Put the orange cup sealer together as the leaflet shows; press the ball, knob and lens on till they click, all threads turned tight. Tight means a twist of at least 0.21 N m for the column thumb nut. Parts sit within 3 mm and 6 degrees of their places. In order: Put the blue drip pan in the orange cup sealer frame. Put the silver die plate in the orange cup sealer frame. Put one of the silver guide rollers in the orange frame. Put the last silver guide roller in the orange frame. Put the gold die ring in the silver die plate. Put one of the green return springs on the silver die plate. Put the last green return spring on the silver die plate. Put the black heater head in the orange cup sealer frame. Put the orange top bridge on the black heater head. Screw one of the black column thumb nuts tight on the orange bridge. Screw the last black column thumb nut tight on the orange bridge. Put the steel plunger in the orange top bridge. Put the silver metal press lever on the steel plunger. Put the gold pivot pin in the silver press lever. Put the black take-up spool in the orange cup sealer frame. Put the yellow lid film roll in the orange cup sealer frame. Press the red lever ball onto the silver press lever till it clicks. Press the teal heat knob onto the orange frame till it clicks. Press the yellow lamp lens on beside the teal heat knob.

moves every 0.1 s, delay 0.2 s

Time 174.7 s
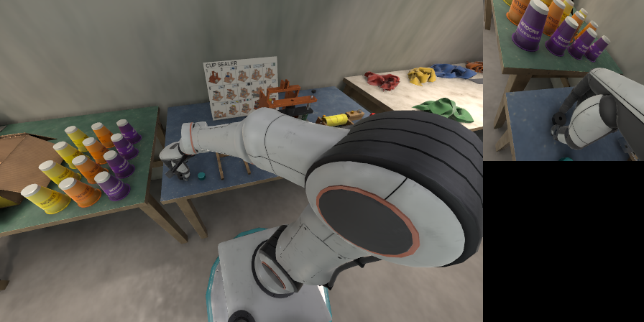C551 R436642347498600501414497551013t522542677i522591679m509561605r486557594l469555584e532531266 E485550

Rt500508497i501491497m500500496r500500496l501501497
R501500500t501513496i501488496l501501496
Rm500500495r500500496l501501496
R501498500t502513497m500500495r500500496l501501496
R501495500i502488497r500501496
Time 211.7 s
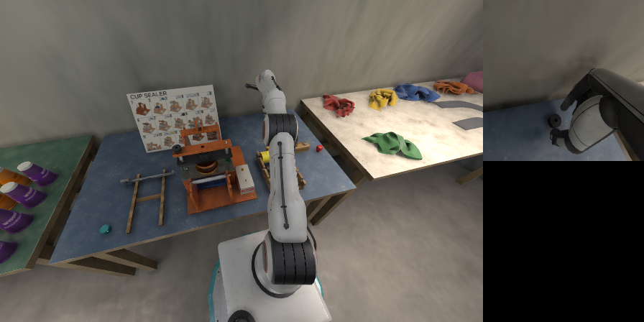C551 R545655484502600502551497586026t521533677i522600678m509561605r486557594l469555585e532584348 E485550

R500505500
R500502500
R500500499
hold
hold
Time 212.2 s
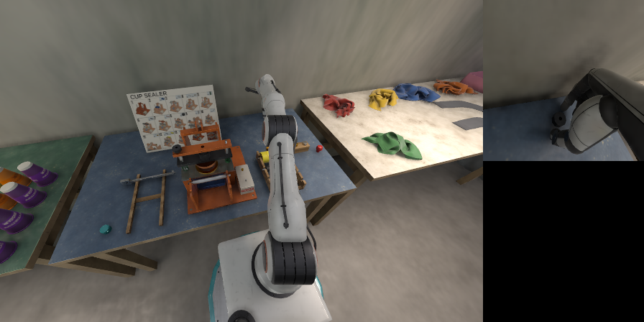C551 R545660485502600502551497586026t521533677i522600678m509561605r486557594l469555585e532586349 E485550

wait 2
Rt500505500i499496500
hold
Rt500505500i500495500
Rt500504500i500495500
Rt500504500i500495500
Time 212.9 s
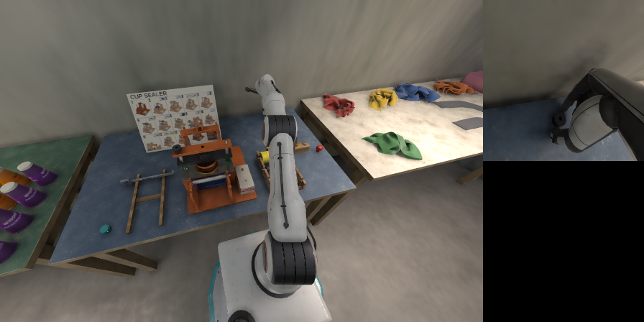C551 R545660485502600503551497586021t521537677i521598678m509561605r486557594l469555585e532586348 E485550

Rt500504500i500495500
Rt500504500i500494500
Rt500499500i500498500
Rt500504498i500495498m500500499r500500499l501500499
Rt501509497i502490497m500500496r500500496l501501496
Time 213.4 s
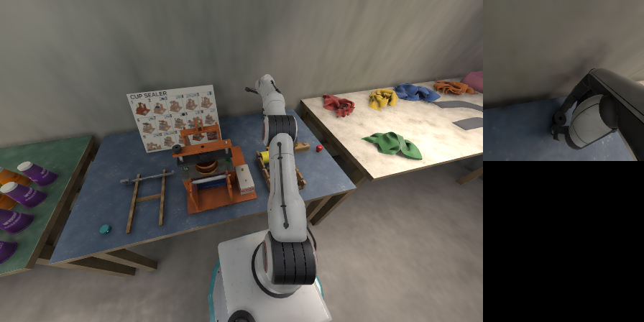C551 R545660485502600503551497586013t521542677i521592679m509561605r486557594l469555585e532586348 E485550

Rt501513497i502489497m500500495
Rm500500495r500500496l501501496
R500497499i501489497m500500495r500500496l501501497
R500495499m500500496r500500496l501501497
R500490499m500500496r500501496l500501497
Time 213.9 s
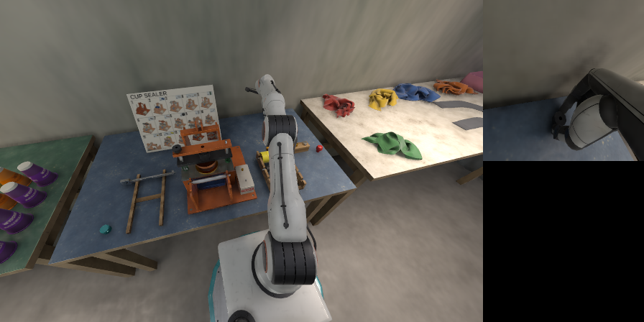C551 R545660484502600503551497586011t522543676i522590678m509562600r486557590l470556580e532586348 E485550

R500486499m500500496r500501496l500500497
R501483498m500500496r500501496l500501497
R503484495500497500500m500500496r499501496l500501497
R505485492500495500500
R508485488500494500500m500502498r499502498l500501498
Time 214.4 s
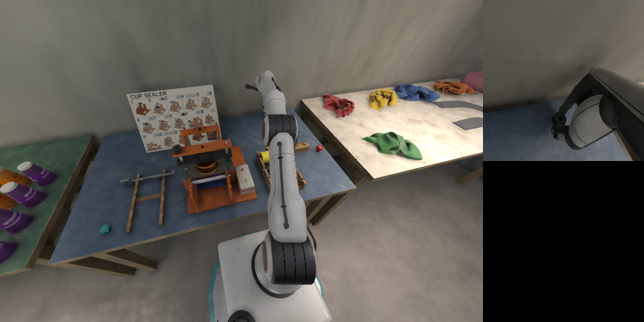C551 R545654484502600503550497586011t522543676i522590678m509562592r486558582l470558575e532583347 E485550

R510486485500493501500
R510485482500492501500
R510483479500490500500m500501499r500502499
R511480474500489500500
R510478469499487501500
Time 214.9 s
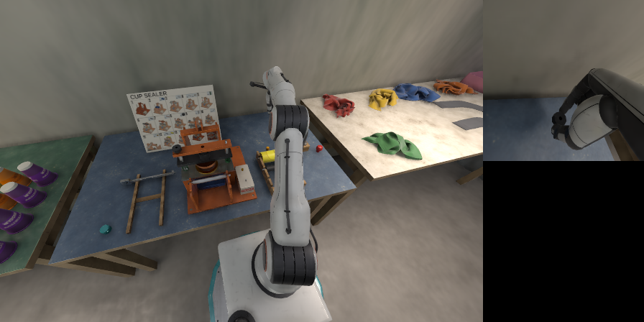C551 R549647478502600503540497592012t522543676i522590678m509564589r486560580l469559572e535572341 E485550

R508477463499485501500
R506477458499484501500
R504478454499485501500
R502482458499487501500
R501486466499489501500
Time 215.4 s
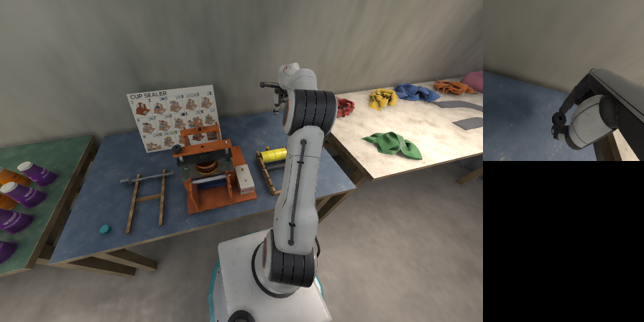C551 R554636461502600504515496599013t522543676i522590678m509564589r486561579l469559572e539553324 E485550

R501492478498493501500
hold
hold
R500499499499500501500
hold
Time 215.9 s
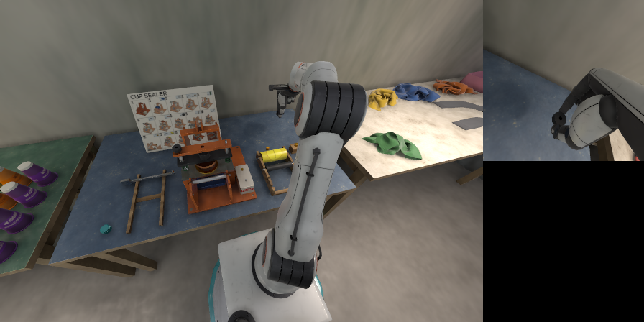C551 R555630446501600504499496600013t522543676i522590678m509564589r486561579l469559572e540544312 E485550

hold
B498503500
B492512500
R499499499 B484524500
B476535501
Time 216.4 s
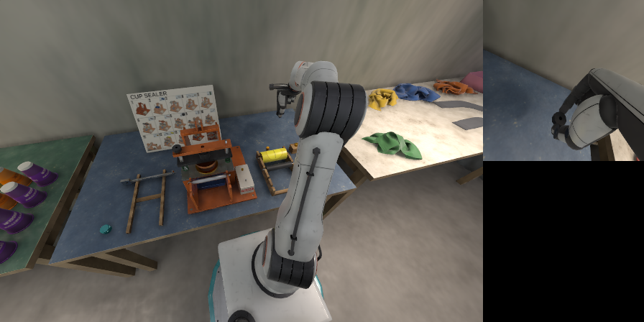C551 R555630446500600503499497600013t522543676i522590678m509564589r486561579l469559572e540544311 E485550

B471543501
B468548500
B468548500
B470544501
B475537501
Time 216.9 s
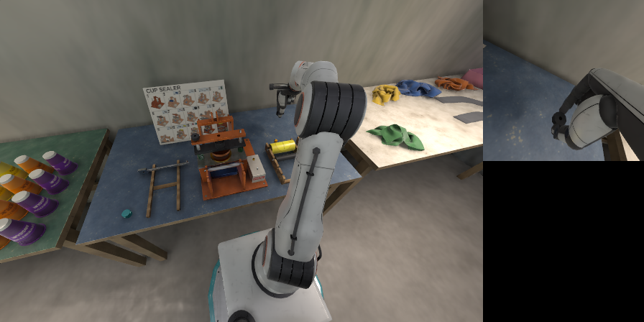C551 R555630446500600503499497600013t522543676i522590678m509564589r486561579l469559572e538544309 E485550

B481529500
B490516500
hold
hold
hold
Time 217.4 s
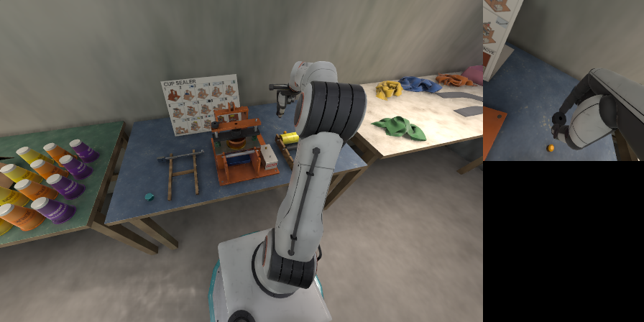C551 R555630446501600504499496600013t522543676i522590678m509564589r486561579l469559572e541544312 E485550

hold
hold
hold
hold
R494492494500495500500
R488485487500490500500
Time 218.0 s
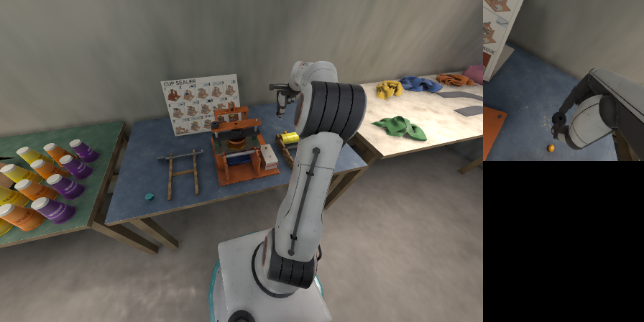C551 R555630446500600503499497600013t522543676i522590678m509564589r486561579l469559572e540544312 E485550

R481474479500487500500
R477467474500484500500
R475463471500483501500
R475464471499482501500
R476465470499482501500
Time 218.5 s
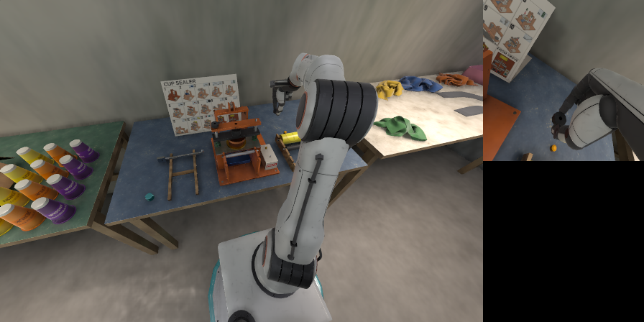C551 R547621438501600504480496598013t522543676i522590678m509564589r486561579l469559572e539540304 E485550

R476466469499482501500
R477467467499482501500
R477470466498481501500
R478473465498482501500
R478476465498483501500
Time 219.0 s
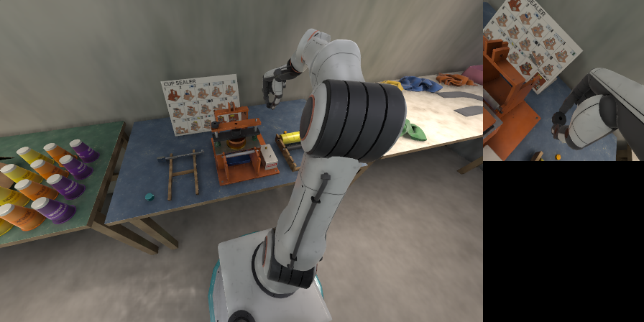C551 R534602422500600505449496586013t522543676i522590678m509564589r486561579l469559572e536535292 E485550

R479481465498484501500
R481487468498485501500
R484490471498487501500
R486493475498489501500
R488497478498491501500
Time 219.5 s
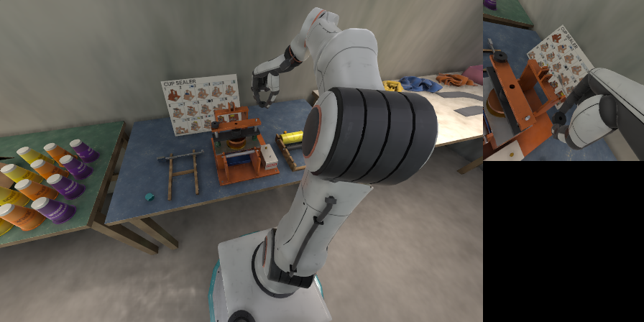C551 R523591404499600504425496566013t522543676i522590678m509564589r486561579l469559572e534533282 E485550

R490500481498492501500
R494505487499493501500
R497511493499495500500
R499513497
R500513499
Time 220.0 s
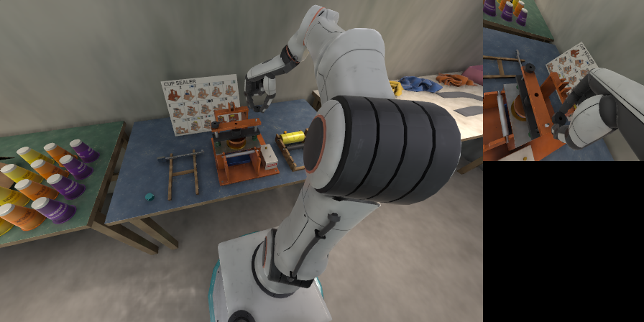C551 R517591394498600503415496553013t522543676i522590678m509564589r486561579l469559572e533532277 E485550

R500507499499500501500
hold
hold
hold
R501502500
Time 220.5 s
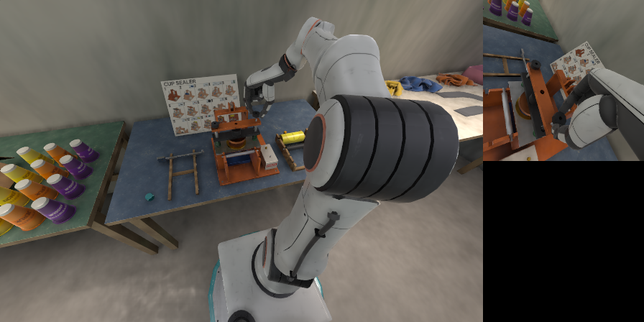C551 R517596393497600502414497551013t522543676i522590678m509564589r486561579l469559572e533532277 E485550

R502504500
R502504499
R501503499
R500503499
R500503499501500499500
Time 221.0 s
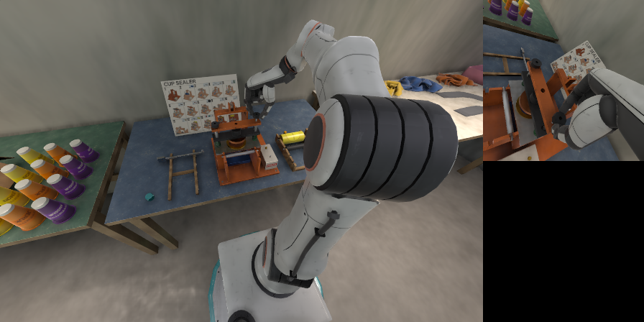C551 R517597393497600502414497551013t522543676i522590678m509564589r486561579l469559572e533532277 E485550

R500502499
R500501499t499511497
R501502499
R501502499
R500502500
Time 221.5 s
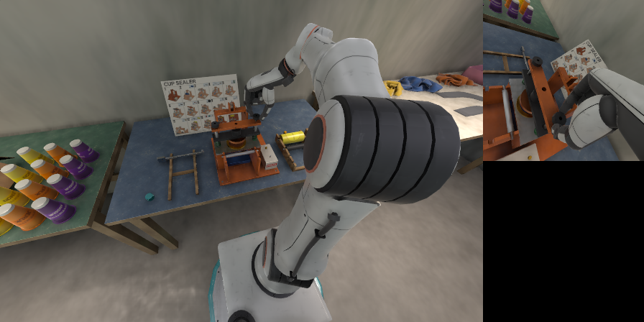C551 R517599393498600503414497551012t521543676i522590678m509564589r486561579l469559572e533532277 E485550

hold
R500499499
hold
R501500500
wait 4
R501500499500509500500
R501500499499523501500
R500500499499532501500
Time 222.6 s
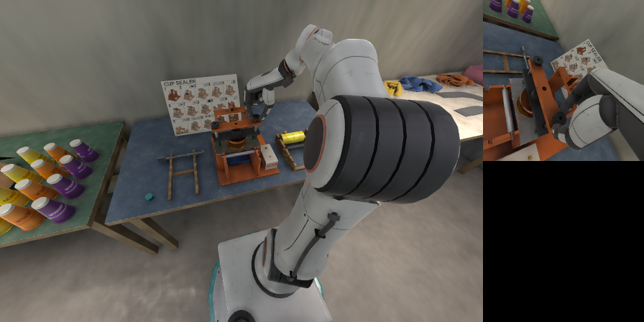C551 R517599393498600503414497551012t521544676i522591678m509564589r486561579l469559572e533532277 E485550

R500501499500535500500
R501500499500536500500
R501500499500535500500
R501500500501532499500
R500500500501521499500
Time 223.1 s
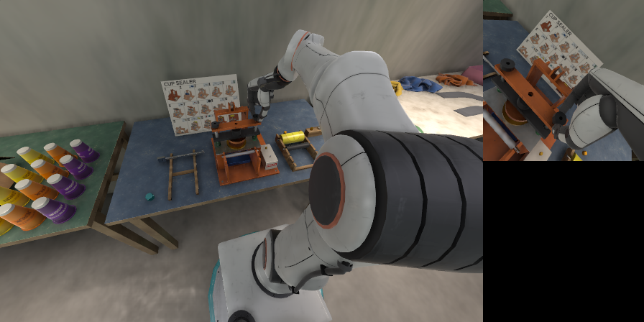C551 R517599393497600501460498592012t521544676i522591678m509564589r486561579l469559572e531532260 E485550

hold
hold
hold
R506500496500498500500t501506499i501495499
R516499490500496500500t500501500i500500501
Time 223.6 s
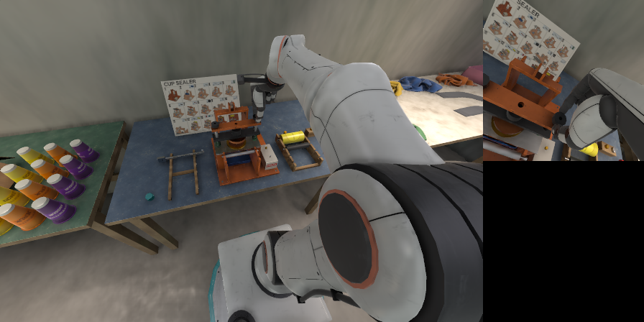C551 R517599393498600502485497599013t521543676i522590678m509564589r486561579l469559572e531532256 E485550

R521499484500495500500t500498500i500500499
R517500481500494500500t499495501i500498499
R509500481500494500500t500495500i501498499
R502500482499494500500t500496500i501499499
R495500484499494500500t500493500i500504499m500498506r500497504l501498504
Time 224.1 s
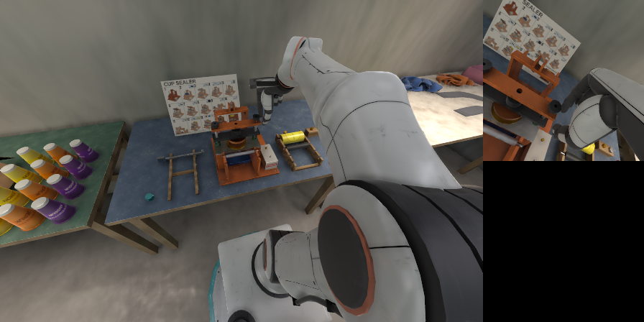C551 R524599387498600503477496597016t521542676i521595678m509564589r486561579l469559572e529533250 E485550

R490500486499494499500i500506500m500499508r500496505l500498504
R485500491499494500500i500507501m500499508r500498508l501497508
R482500498499493500500i500507501r500499505l500499505
R483501505499493500500t501499500m499500503r500500503l500500504
R486501511500494500500i500508501m499500503r500500503l501500502
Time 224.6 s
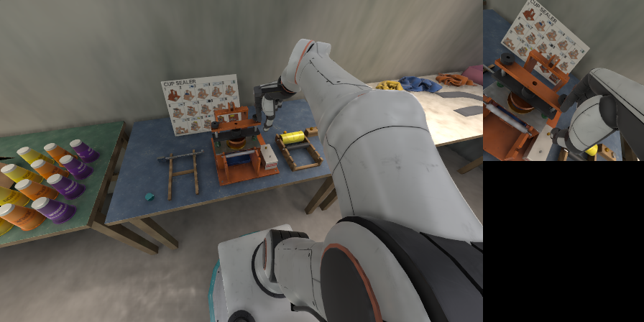C551 R521599380498600503468496595023t521535676i522596677m509563596r486558585l469557577e529534246 E485550

R492500517500494500500i499510502m500500503r500500503l501500502
R499500520500494500500m500500503r500500503l501500502
R507500519500494501500i498507501m500500503r500500503l500500502
R513500517501495501500m500500503
R518500513501495500500i499500500m500500503r500500502l500499501
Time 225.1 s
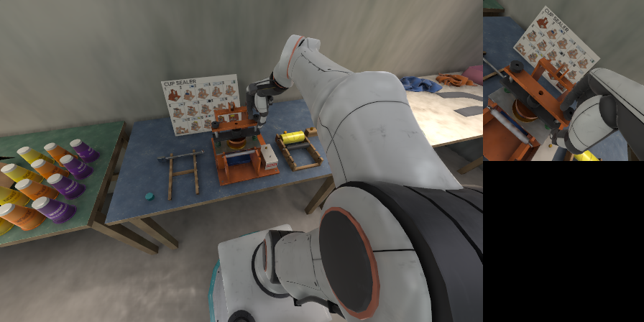C551 R515599385499600502456498590026t521534676i522602678m509562601r486557591l470556582e530533253 E485550

R520500506501495500500i499497500
R519500499500495500500i500494499
R517499493500494500500i501494499m500500501
R512499488500494500500i501494499
R506500484500495500500i501493499
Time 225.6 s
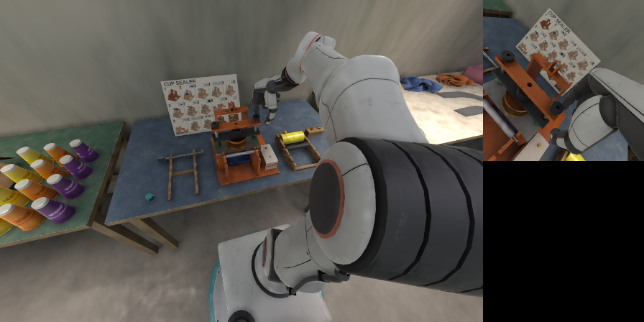C551 R525599390498600503446497584028t521534676i521604678m509562605r486557594l469555584e530532261 E485550

R499500483500494500500i501492499
R491500484499494500500
R486501487499494499500i501498500
R483501494499494499500i500501501
R483500501499493500500i500503501
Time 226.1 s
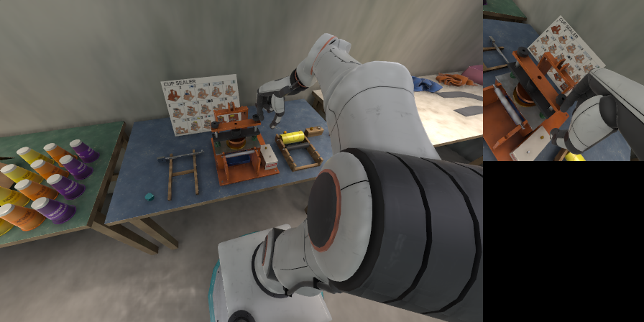C551 R526599383498600503439496579023t521534676i522595677m509562605r486557594l469555584e528532257 E485550

R485500508500494500500i499504501
R489499514500494500500i499506501
R495499518500494500500i498508501
R503500520500495501500i498509501
R511500521501495500500i497509501
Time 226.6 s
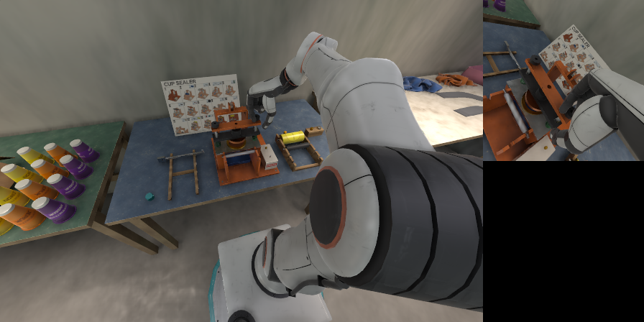C551 R518599385499600502429497570022t522534676i523593677m509562606r486557594l469555584e530532264 E485550

R517500517501495500500
R520500511501495500500i499499500
R520499503500495500500i500496499
R518500496500495500500i500496499
R513499494500496500500i500494499
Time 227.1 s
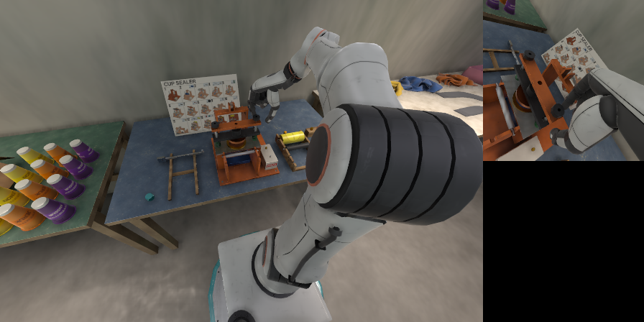C551 R523600393498600503422497563028t522534676i520604679m509562606r486557594l469555584e532532273 E485550

R506499496500498500500i500495500
hold
R500500499i501495500
hold
R501500495500499500500
